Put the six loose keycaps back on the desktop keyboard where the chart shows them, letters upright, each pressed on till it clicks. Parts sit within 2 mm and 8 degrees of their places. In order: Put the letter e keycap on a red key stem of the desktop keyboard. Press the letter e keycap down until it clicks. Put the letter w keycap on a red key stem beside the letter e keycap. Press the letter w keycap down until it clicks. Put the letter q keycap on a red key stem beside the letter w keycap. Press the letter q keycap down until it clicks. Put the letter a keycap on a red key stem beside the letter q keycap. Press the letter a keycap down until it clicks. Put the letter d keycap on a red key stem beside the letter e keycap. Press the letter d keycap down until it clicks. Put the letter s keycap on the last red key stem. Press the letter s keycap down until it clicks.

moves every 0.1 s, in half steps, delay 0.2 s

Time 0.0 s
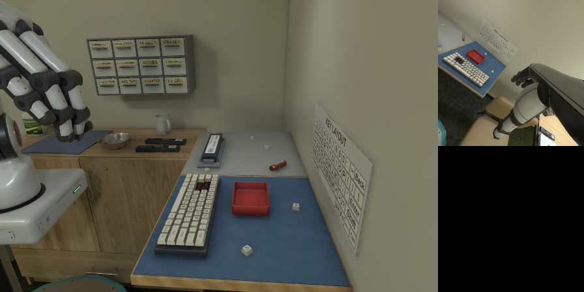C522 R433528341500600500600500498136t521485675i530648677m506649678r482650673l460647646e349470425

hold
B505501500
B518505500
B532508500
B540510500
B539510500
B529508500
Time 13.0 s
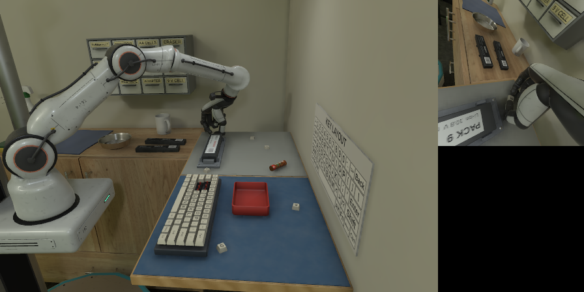C522 R491606541500600500436500577008t524546654i525588656m509561606r486557594l469556585e432519465

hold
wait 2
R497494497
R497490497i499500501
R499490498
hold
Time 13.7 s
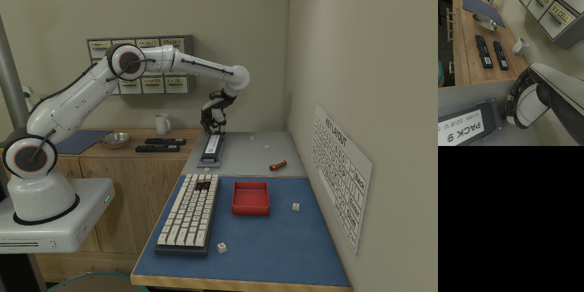C522 R491605541500600500436500577008t524546654i525588656m509561606r486557594l469556585e431519465

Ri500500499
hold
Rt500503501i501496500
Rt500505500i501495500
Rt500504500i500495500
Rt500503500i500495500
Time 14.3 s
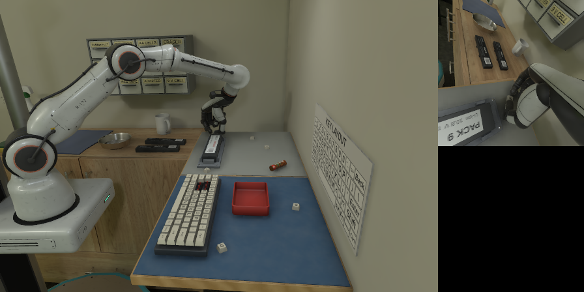C522 R491605541500600500436500577005t524547655i525586657m509561606r486557594l469556585e431519465

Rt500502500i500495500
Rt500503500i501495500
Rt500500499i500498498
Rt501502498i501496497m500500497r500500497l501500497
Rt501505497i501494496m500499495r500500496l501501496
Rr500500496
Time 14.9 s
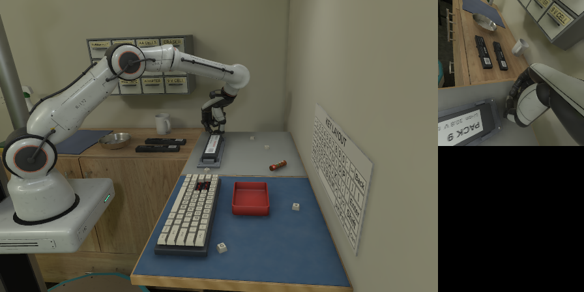C522 R491604541500600500436500577000t524550655i526581658m509561605r486557594l469556585e431519465

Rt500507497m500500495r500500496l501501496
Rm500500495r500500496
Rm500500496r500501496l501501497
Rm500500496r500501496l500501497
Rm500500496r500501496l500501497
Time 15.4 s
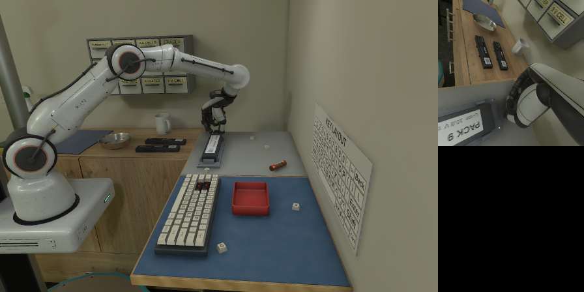C522 R491605541500600500436500577000t524550655i526581657m509561598r486557587l470557579e431519465

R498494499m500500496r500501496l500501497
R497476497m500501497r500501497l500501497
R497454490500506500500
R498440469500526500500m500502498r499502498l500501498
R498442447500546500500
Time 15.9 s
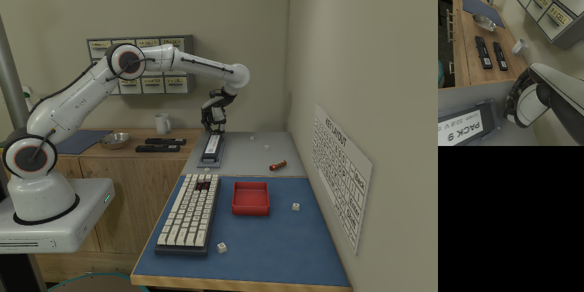C522 R491603541500600500436500577000t524550655i526581657m509561592r486558581l469559574e431518465

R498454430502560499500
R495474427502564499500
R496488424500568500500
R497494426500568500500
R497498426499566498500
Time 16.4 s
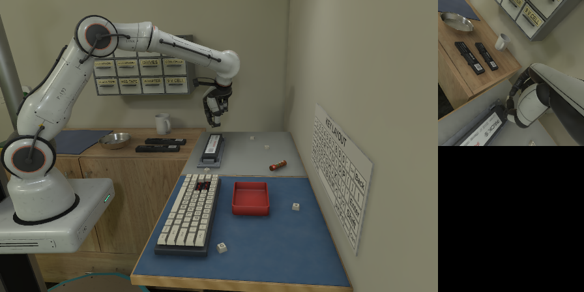C522 R491591527499600500474500597001t524550655i526581657m509563590r486560580l469560572e417499450

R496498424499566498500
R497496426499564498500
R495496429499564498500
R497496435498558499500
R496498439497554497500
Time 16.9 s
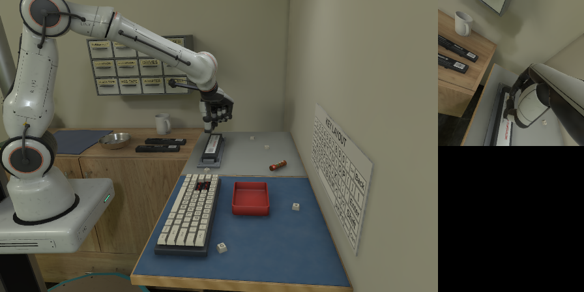C522 R490591507499600501537500593001t524550655i526581657m509563590r486560580l469560572e396487437

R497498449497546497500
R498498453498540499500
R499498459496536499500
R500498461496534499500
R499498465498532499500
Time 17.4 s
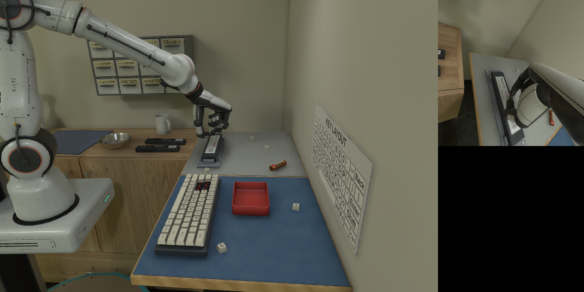C522 R490591492499600502577499564001t524550655i526581657m509563590r486560580l469560572e381484431

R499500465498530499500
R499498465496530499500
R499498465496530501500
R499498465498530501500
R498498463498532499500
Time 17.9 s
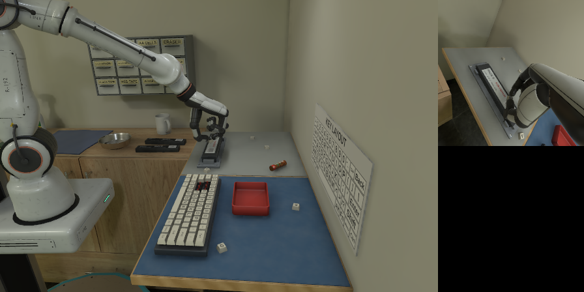C522 R490591482500600501593500537001t524550655i526581657m509563590r486560580l469560572e375483428

R500498461496536499500
R501498456496540501500
R501500448498546501500
R499500440498552499500
R498498432496560499500
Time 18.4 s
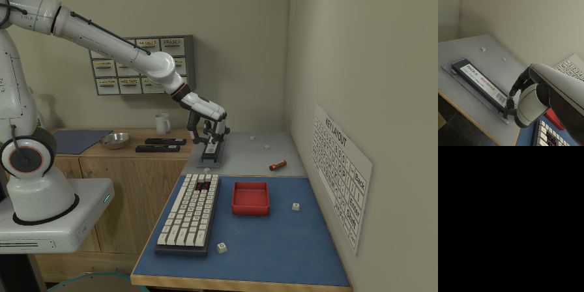C522 R489591471499600502600500505001t524550655i526581657m509563590r486560580l469560572e371483427

R500498430496564501500
R501498427496566501500
R501500425496568501500
R499500426496568501500
R500500423497568503500
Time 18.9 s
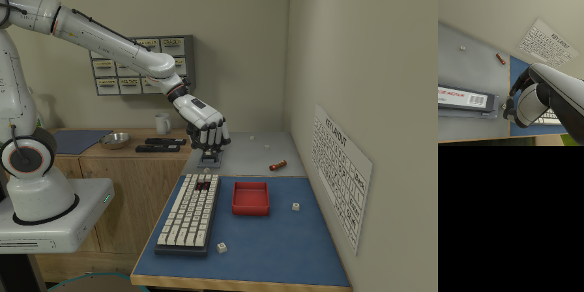C522 R489591453500600502587501450001t524550655i526581657m509563590r486560580l469560572e371483427

R500500423495568503500
R500500423495568503500
R499500426496568501500
R499502426496566501500
R498506430497562503500
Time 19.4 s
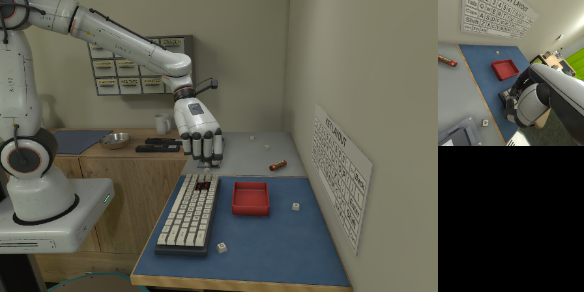C522 R488591433500600502539502408001t524550655i526581657m509563590r486560580l469560572e382484431

R498510438499556502500
R498514455499542502500
R499516473497524503500
R499512488
R499504496498502501500
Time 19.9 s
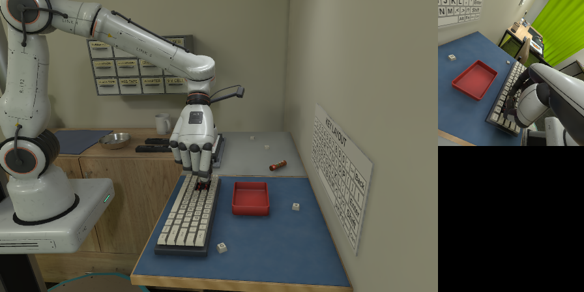C522 R488593417500600502487502401001t524550655i526581657m509563590r486560580l469560572e395486431

hold
hold
Rt502507497i501495498m500501499r500501499
hold
R500500500
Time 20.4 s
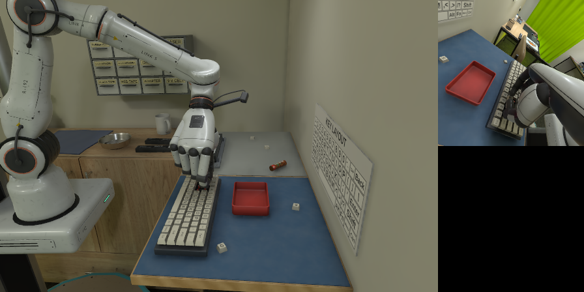C522 R488594415500600500482500402001t524550655i526581657m509563590r486560580l469560572e397487432

hold
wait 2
R498498499
R493500496500502500500
R488500495
R490502494
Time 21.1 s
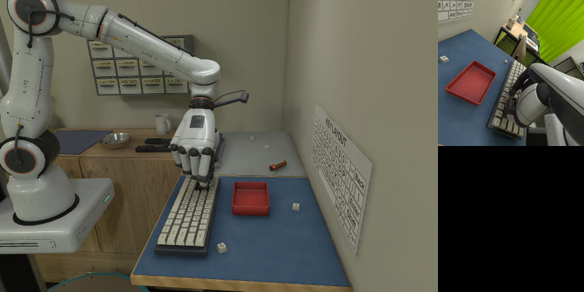C522 R488594415500600500482500402001t526550654i526581657m509564589r486561579l469560572e397487432

R495504495
R497508497
R498508499
hold
R498502501
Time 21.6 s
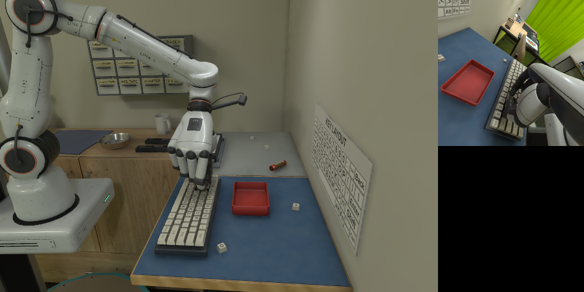C522 R486596414500600500481500402001t526550654i526581657m509564589r486561579l469560572e397487432

hold
R499502498
R499502498
R498502499
hold
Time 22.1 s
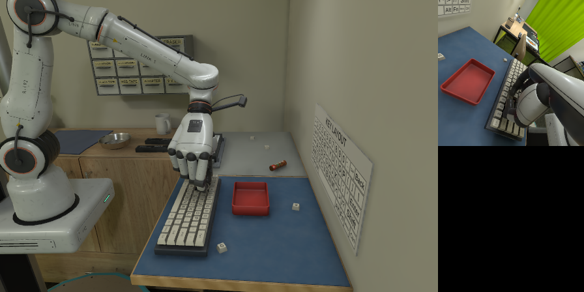C522 R487597414500600500481500402001t526550654i526581657m509564589r486561579l469560572e397487432

R498502501
R500502500
R499502498
R498498499
R498498499
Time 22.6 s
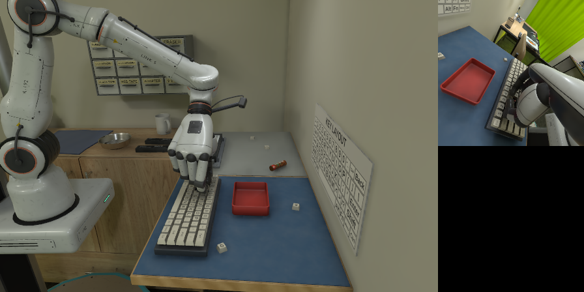C522 R487598414500600500481500402001t526550654i526581657m509564589r486561579l469560572e397487432

hold
hold
Rt499506497i501494497
hold
hold
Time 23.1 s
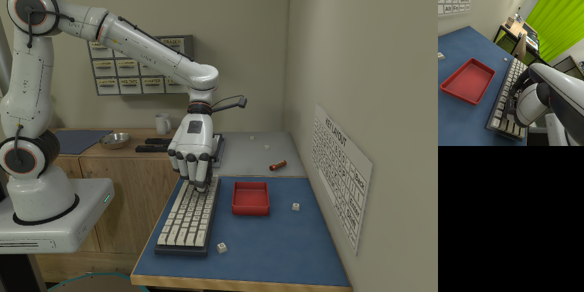C522 R486598414500600500481500402001t526550654i526581657m509564589r486561579l469560572e397487432

R499496498
hold
R498496501
R498498501
hold
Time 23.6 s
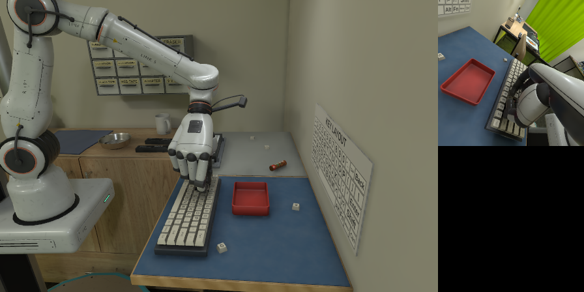C522 R487597414500600500481500402001t524550654i526581657m509564589r486561579l469560572e397487432

hold
R497498497
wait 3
Rt500503499i500497499
Rt499500500i500499500
Rt500499500i500501500
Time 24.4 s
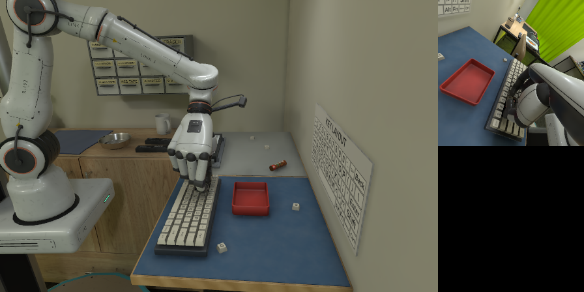C522 R486597414500600500481500402001t524550654i526581657m509564589r486561579l469560572e397487432

R499498498t500498500i500502500
Rt501497500i500504500m500500501r500500501l500500501
Rt500496500i499506499m500499507r500496504l500499502
Rm500499508r500497508l501498504
Rt500499500m500500508r500499505l501497508
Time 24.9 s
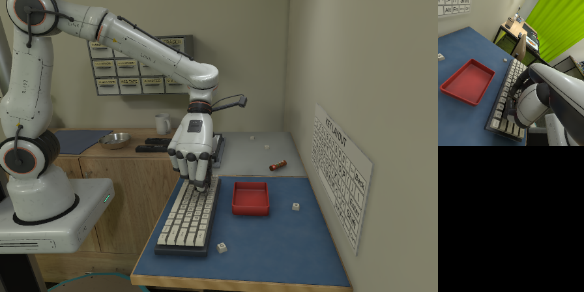C522 R487597414500600500481500402004t524548655i526584657m509564589r486560579l469560572e397487432

Rm500500508r500500509l501498504
Ri500499500m500500503l501497505
Ri500499500m500500503r500500506l501498504
Rm500500503
Rr500500501l501500502
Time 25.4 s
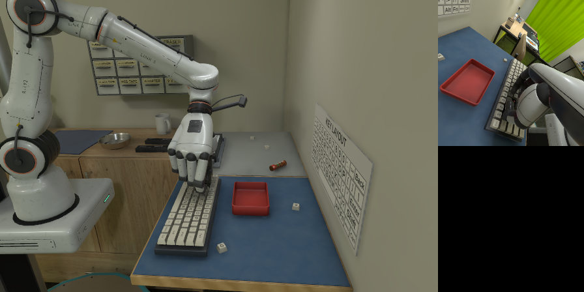C522 R486597414500600500481500402009t524546655i525588656m509563601r486557591l469556580e397487432

Rl500501502
Rm499499502
R499496502503500497500
R498490509509500494500
R496488518510500491500
R497494528510500489500
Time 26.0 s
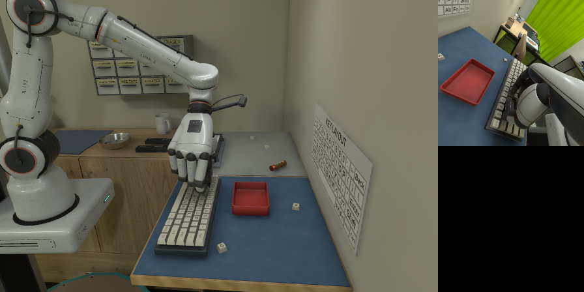C522 R487597414500600501481501402008t524546655i525588657m509562605r486557594l469555585e397487431

R499500527508500492500
R499506513
R499510502
R498514501
R500514500
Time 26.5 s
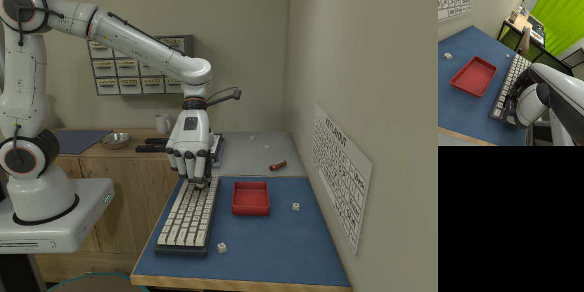C522 R487596420507599508481509402008t524546655i525588657m508562605r486557594l469555585e392486431

R500516500
R498516501
Ri499501503
R501514502
Ri499502504
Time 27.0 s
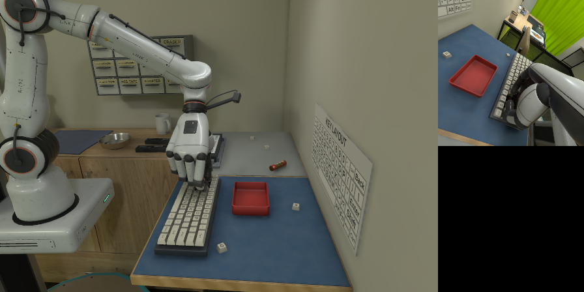C522 R487598420508599507481509402007t524546655i525586654m508562605r486557594l469555585e393486431

hold
R499502502i499503505l501500500
R499484502
R513474519502486501500
R538474550499464502500i501500500
R556482578495446503500i501499498
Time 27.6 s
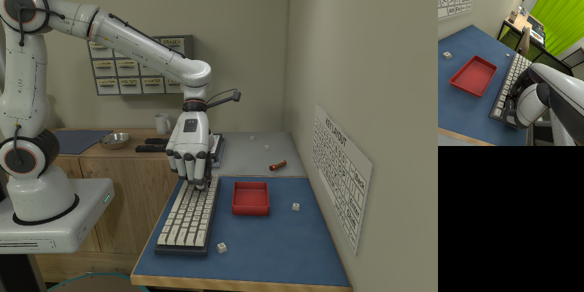C522 R487597420507599507481509402008t524546655i525589659m508561605r486557594l470556585e392486431

R566492592491438505500
R566498592490436503500i499499498
R569498595490434501500
R567498594493436498500
R567498594499434496500
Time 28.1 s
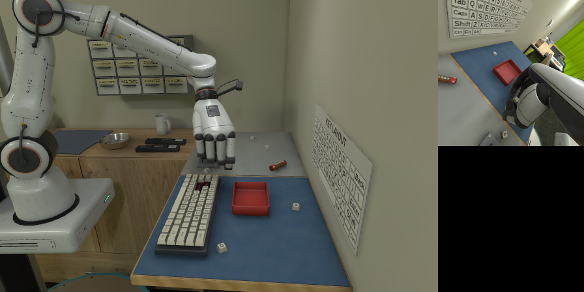C522 R501593440500600503530503405008t524546655i525588657m508562605r486557594l470556585e398488436

R567496594503432497500
R567496594503432497500
R569496593503432497500
R568496592503434497500
R565496588505436495500
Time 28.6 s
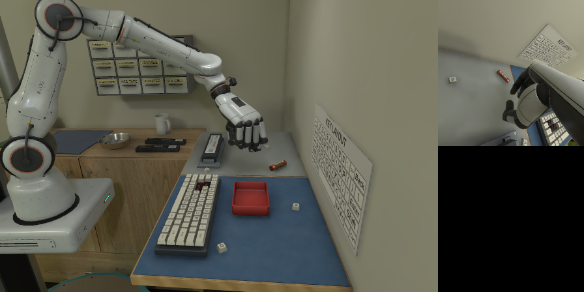C522 R520593466498600499580500440008t524546655i525588657m508562605r486557594l470556585e404491442

R559496581505440495500i501500500
R554498570505446497500
R544502555505458497500
R531508539505470497500i499500500
R519512524503482497500
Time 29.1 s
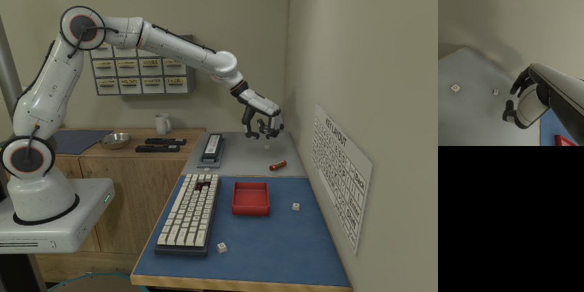C522 R537593490499600498600501494008t524546655i526588657m508562605r486557594l470556585e415497447

R509512510503490497500
hold
R499498496
hold
hold
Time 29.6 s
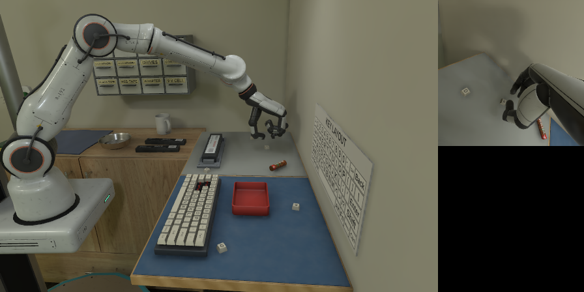C522 R542596497500600499599500511008t524546655i525588657m508562605r486557594l470556585e420501448

hold
hold
R497496497
hold
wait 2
R496510501
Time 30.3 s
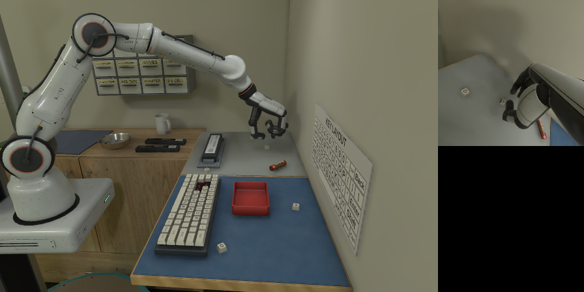C522 R542596496500600500599500511008t524546655i525588657m508562605r486557594l470556585e420501448

R495520505
R495530505
R497530503
R496526499
R498516499
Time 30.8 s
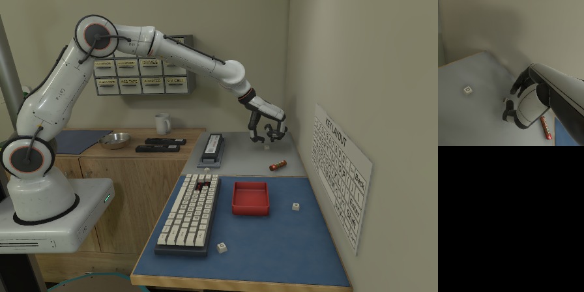C522 R542601497500600500599500511008t524546655i525588657m508562605r486557594l470556585e421501449

R498506499500500500500
hold
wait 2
Rt500505500i500495500
hold
Ri501494500
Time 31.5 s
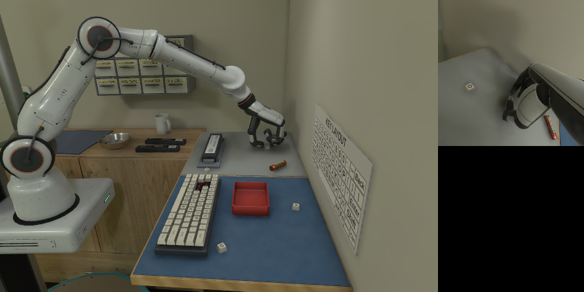C522 R542605498500600500599500511008t524546655i525588657m508562605r486557594l470556585e422502450

Rt500503500i501494499
Ri501494499
Rt500503500i501495500
Rt500500499i500498499
Rt500502497i500496497m500500497r500500497l500500497
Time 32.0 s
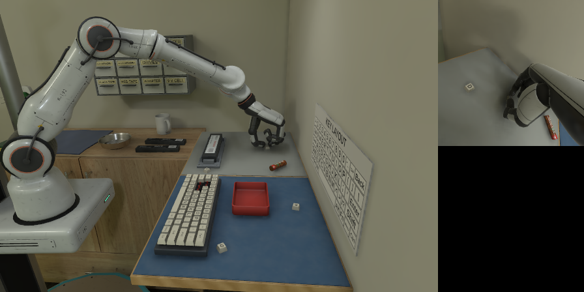C522 R542605498500600500599500511000t524551655i526581657m508561605r486557594l470556585e422502450

Rt501505497i501495496m501500495r500500496l501500496
Ri501495497r500500496
Rt501507498i501494498m500500495r500500496l501501496
Rm500500496r500500496
Rm500500496r500501496l501501497
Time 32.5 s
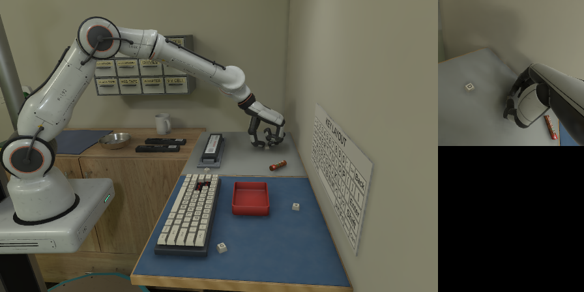C522 R542605498500600500599500511000t524550654i526580656m509562601r486557590l470556581e422502450

Ri501494497m500500496r500501496l500501497
Rm500500496r500501496l500501497
R497488497m500500496r499501496l500501497
R497470497500502500500m500501496r499501497l500501497
R489450482500510500500
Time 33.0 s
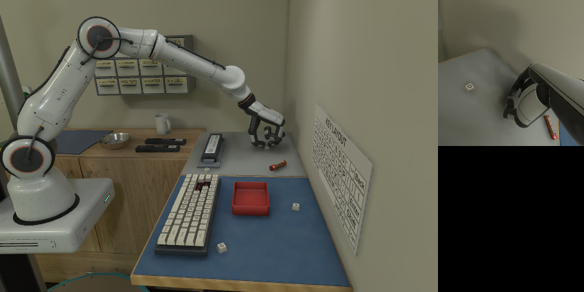C522 R542604498500600500599500511000t524551655i526580657m509562594r487558584l470558576e422502450

R473438460500526500500t501506497m500502498r500502498l500501498
R454446438500542500500
R444468424500552500500
R439488413501558502500r499502499
R435498406499562502500
